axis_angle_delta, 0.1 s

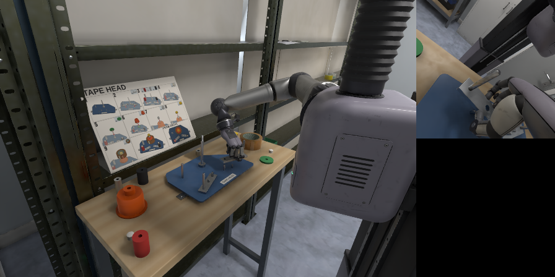R 321 -285 952, 0 1 -100, -77 64 0, 14, tips 14 21 91, 15 57 91, 6 37 53, -9 36 47. Base. Camera 148 439 1370, 33 -85 -41, -93 -37 2

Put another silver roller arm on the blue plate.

position: 0.0 -0.1 -0.8; rotation: -0.94 -0.05 0.34 0.3; gripper: 0.0; thumb: 0.0 0.9 -0.3; index: 0.1 -1.0 -0.4; middle: 0.0 0.0 0.0; ring: 0.0 0.0 0.0
base: 0.0 0.0 0.0
